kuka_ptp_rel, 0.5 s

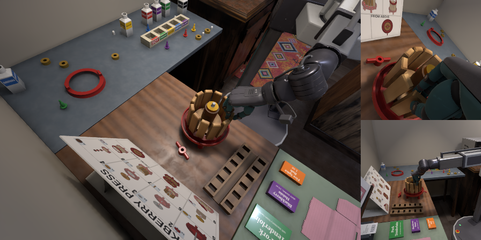R joints 21 85 145 -37 -74 76, 642 -338 164, -1 -2 -100, 0 -100 2, 8, tips 15 35 122, 23 59 122, 7 57 123, -8 29 72, -16 30 63. Torso joints 717. Base. Camera 1023 -443 641, -53 -9 -85, -33 94 10

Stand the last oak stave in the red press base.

GRIP(9.5)
SET_thumb({thumb_x -2.8, thumb_y -23.5, thumb_z 9.9})
SET_index({index_x 1.4, index_y 10.4, index_z 2.7})
SET_middle({middle_x 1.3, middle_y 13.8, middle_z 6.3})
SET_ring({ring_x -0.2, ring_y 0.3, ring_z 1.1})
SET_little({little_x -0.5, little_y -0.9, little_z 0.0})
